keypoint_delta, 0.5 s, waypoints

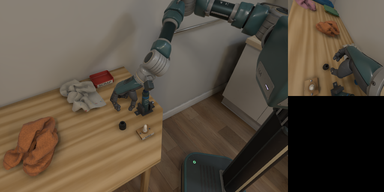R -56 547 480, -3 99 -14, -100 -2 7, 31, tips 15 25 124, 23 69 125, 7 71 125, -10 40 66, -21 39 59. Base. Camera 1469, 3 71 71, 100 -4 0

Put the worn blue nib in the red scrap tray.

R611429579429475420445476482t500499500i500501500m500500500r500500501l500500501 B500500500
